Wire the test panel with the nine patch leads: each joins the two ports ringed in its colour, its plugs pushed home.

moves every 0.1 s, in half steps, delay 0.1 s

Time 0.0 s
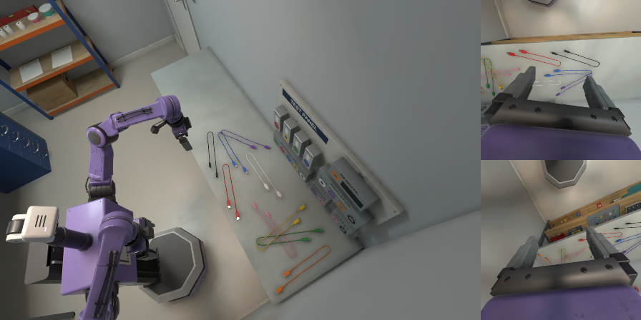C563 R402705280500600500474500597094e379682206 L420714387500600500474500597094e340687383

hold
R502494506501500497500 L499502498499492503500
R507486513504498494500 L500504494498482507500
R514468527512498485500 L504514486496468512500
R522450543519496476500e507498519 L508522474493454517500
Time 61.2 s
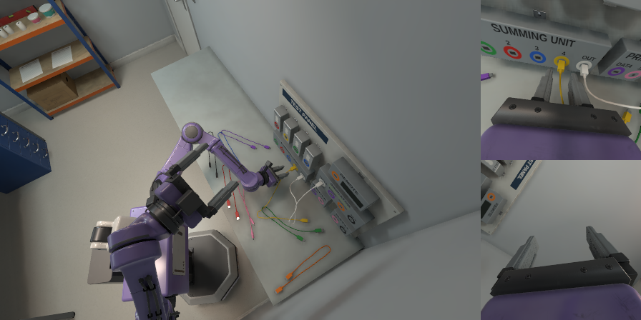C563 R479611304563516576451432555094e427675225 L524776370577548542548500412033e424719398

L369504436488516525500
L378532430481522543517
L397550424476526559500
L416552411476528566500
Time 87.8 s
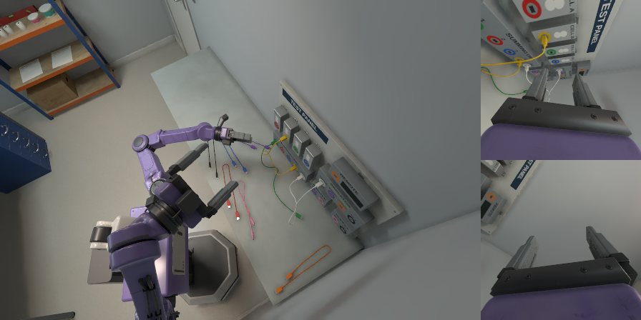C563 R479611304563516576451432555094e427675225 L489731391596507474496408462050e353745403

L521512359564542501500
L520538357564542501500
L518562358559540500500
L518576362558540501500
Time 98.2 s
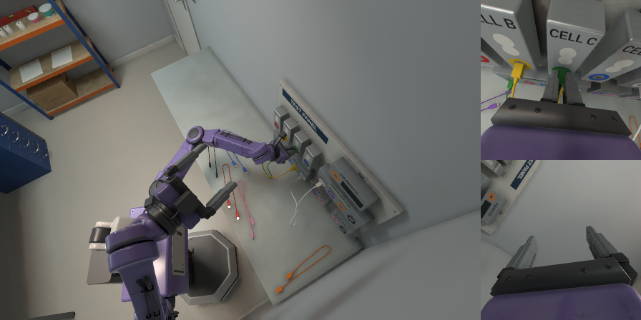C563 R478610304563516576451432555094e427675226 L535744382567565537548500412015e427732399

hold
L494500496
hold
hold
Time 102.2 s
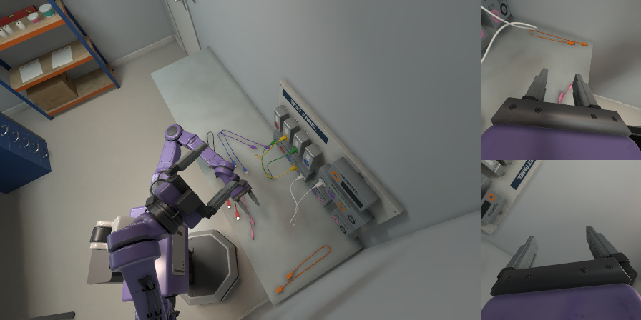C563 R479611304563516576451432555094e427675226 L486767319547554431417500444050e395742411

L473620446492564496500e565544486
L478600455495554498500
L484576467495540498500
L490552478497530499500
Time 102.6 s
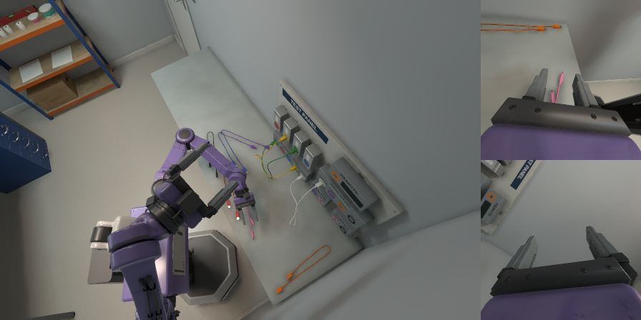C563 R479611305563516576451432555094e427675226 L481787310519551416403500477050e405748410

L494530489
hold
L499504498
hold
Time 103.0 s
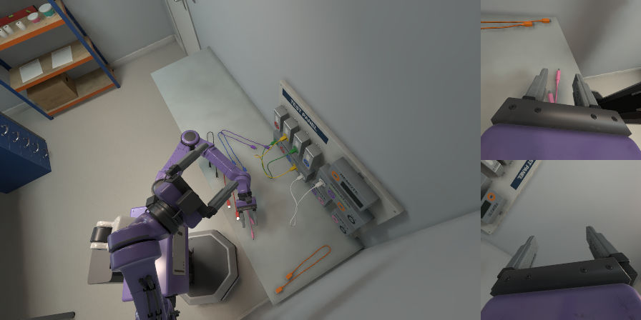C563 R479611304563516576451432555094e427675226 L480792308511550414401500487050e410751408

L500500500
L501502497500500500475
L503514484
L505528466500498500500
L506544458
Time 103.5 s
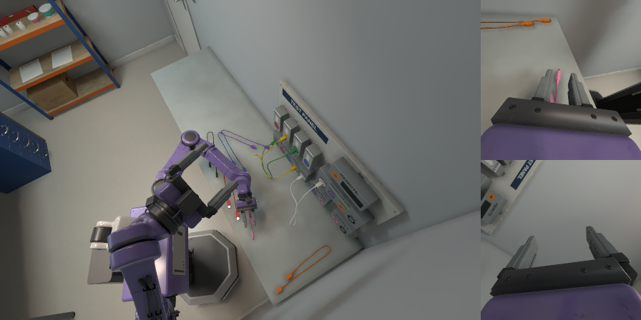C563 R479611305563516576451432555094e427675226 L481792307511550414401500487025e411752408

L508552457
L506550468
L503542480
L501526491501498497500
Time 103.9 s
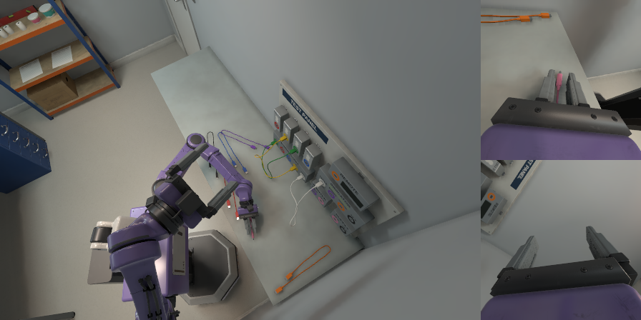C563 R479611304563516576451432555094e427675226 L482800300511550414401500487025e416755405

L499512498
hold
L500502500500500500475
L500502500501500502500
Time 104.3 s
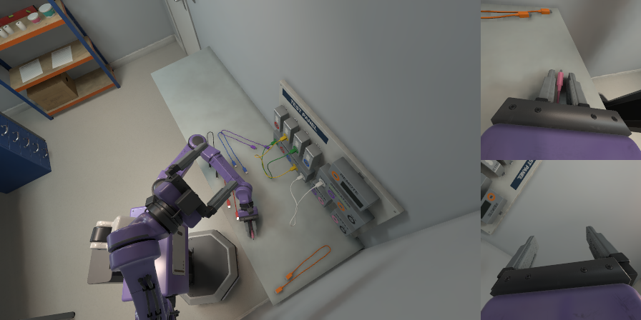C563 R479611305563516576451433555094e427675226 L482803299513550414401501486025e417756404

hold
hold
hold
hold
L504478501500498500500
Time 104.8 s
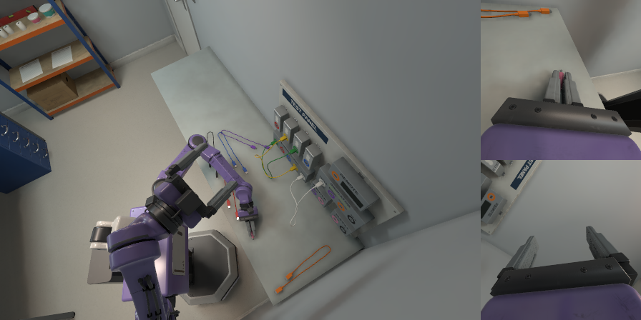C563 R479611305563516576451432555094e427675226 L482803299512550414401500486010e417756404

L509452501500492500500
L524422502500476500500
L537412502502458499500
L548416504502444499500
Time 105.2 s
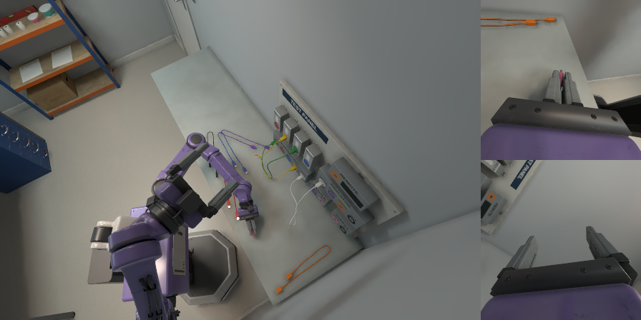C563 R479611305563516576451432555094e427675226 L484795300519550416402500478010e416754405

L555426506500438500500e496460506
L558438507498436501500e504474501
L563448510498434501500e515494495
L566454513497430499500e531502485
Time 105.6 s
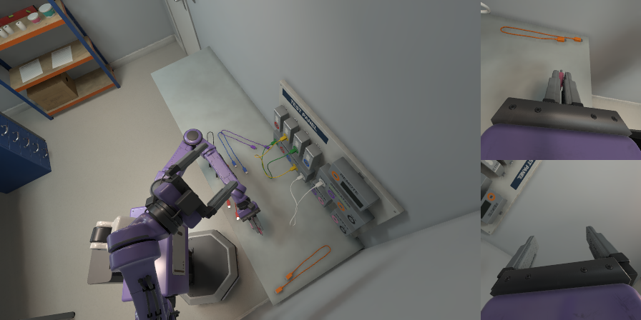C563 R479611304563516576451432555094e427675226 L493783301547551428416500445010e416747406

L572460517499426498500
L577464522499420498500
L581468525499418498500
L581472527497418499500
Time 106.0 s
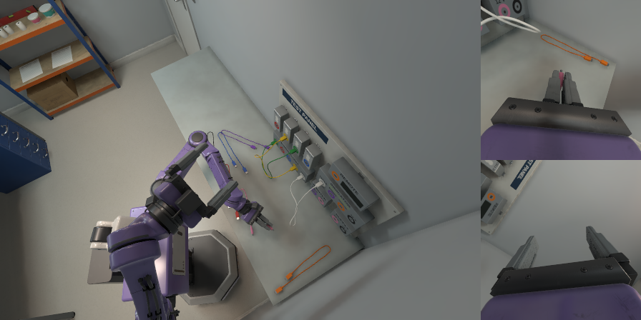C563 R479611305563516576451432555094e427675226 L505777304573551454446501416010e423747403

L581480531499420498500
L580486534499420498500
L581494537500420500500
L584502540500420500500e583478405
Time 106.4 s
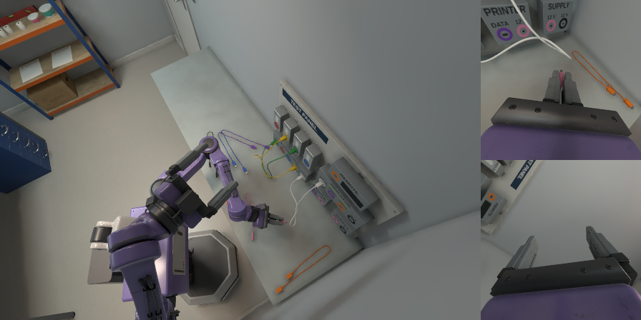C563 R479611304563516576451432555094e427675226 L519773309586550491490500401010e437745393

L592512546501420502500e578482396
L599522552501424502500e568494398
L603532559501438502500e550506413
L602538562500456500500
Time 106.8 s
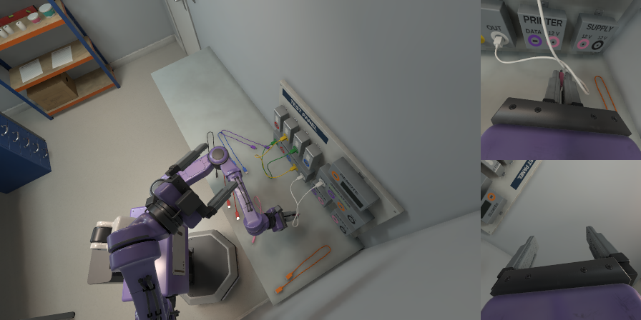C563 R479611304563516576451432555094e427675226 L536775317581550530534500406010e451741376

L592538557
L576532548
L557526535501498502500
L538518525
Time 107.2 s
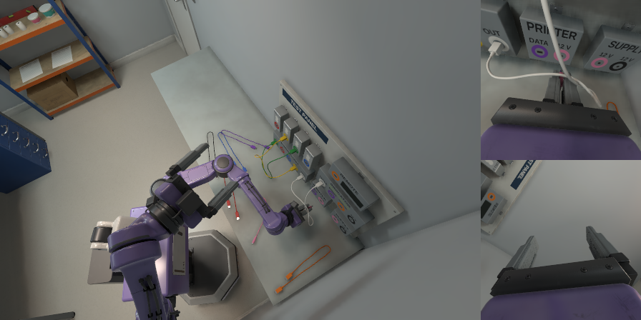C563 R479611305563516576451432555094e427675226 L551780326577550541547499412010e455745367

L522512514
hold
L501504502
hold
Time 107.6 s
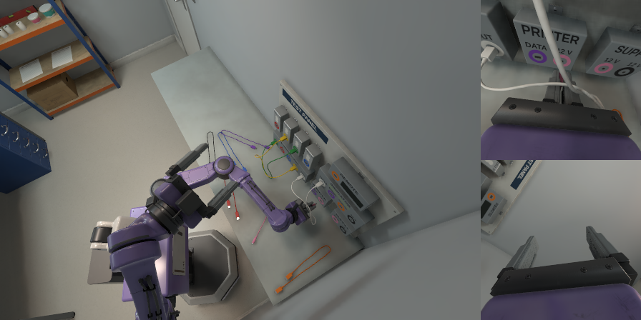C563 R479611304563516576451432555094e427675226 L555782328576550541548500412010e456747366

hold
hold
L510502505
L521502512501498497500
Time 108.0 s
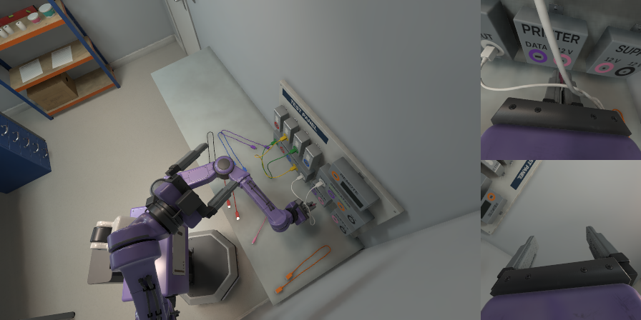C563 R479611304563516576451432555094e427675226 L555782328576550541548500412010e456747366

L529502515
L526500514
L521500512
L518498509
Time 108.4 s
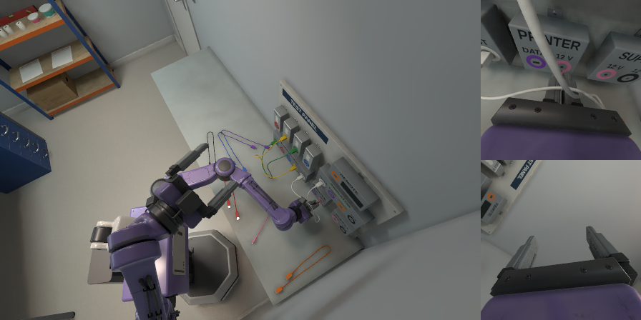C563 R479611304563516576451432555094e427675226 L559782330576549542548500412010e456748364

L515498507
L515498507
L516498509
L519498510
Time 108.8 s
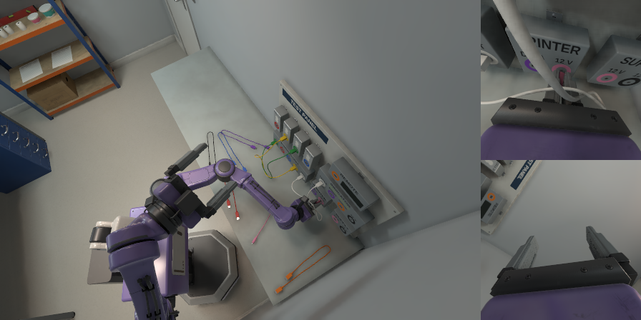C563 R478610304563516576451433555094e427675226 L561782331576550542549500413011e457748363

L521500512
L521500512
L521500512
L521500512
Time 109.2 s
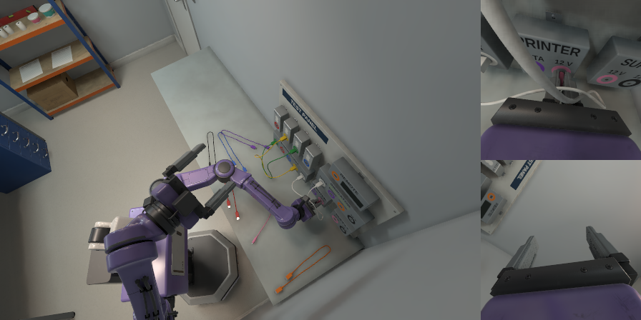C563 R477610304563516576450433555094e427675226 L562782332575551542549500413011e457748362

hold
hold
L511500507
L506500504
L501500502
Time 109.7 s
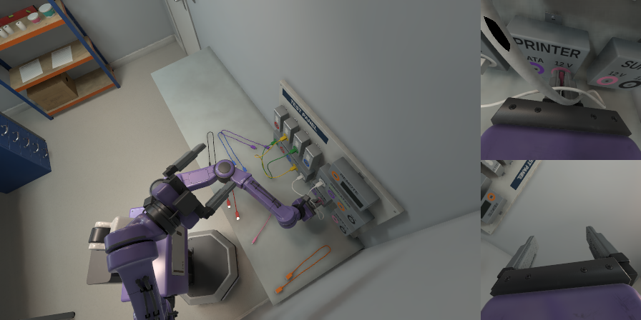C563 R478610304563516576450433555094e427675226 L562782332575551542549500413011e457748362

L497500499
L495500498
L495500498501500497500
hold
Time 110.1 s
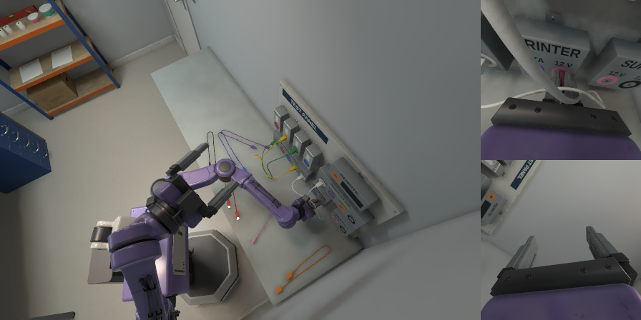C563 R479611305563516576451432555094e427675226 L562782332576549542548500412011e457748363

hold
hold
L497498499
hold
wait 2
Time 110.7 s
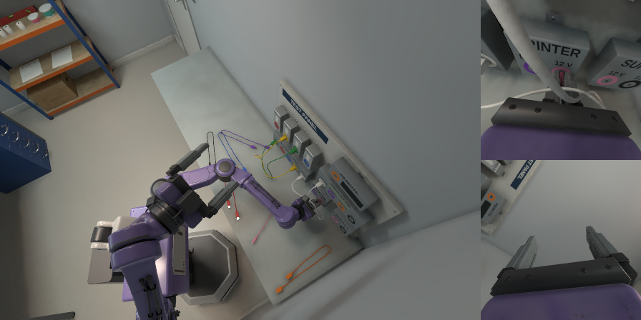C563 R479611304563516576451432555094e427675226 L562782332577548542548500412011e457748363

L500498500
hold
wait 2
L498500501500500500523
hold
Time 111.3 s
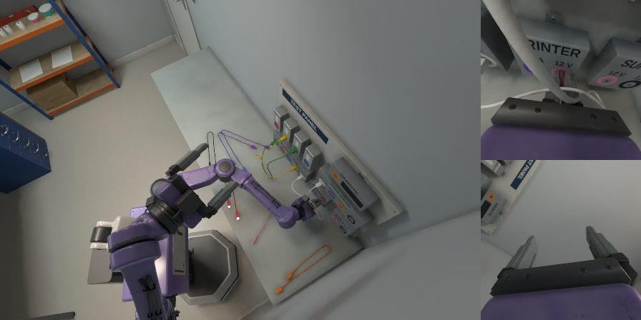C563 R479611304563516576451432555094e427675226 L562782332576549542548500412011e457748363

hold
L500500500
hold
hold
hold
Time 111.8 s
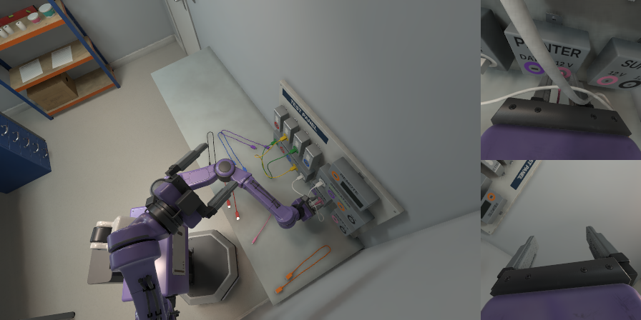C563 R479611304563516576451432555094e427675226 L562782332576549542548500412034e457748363

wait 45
L476494487
L450486473
L418476454
L398470445
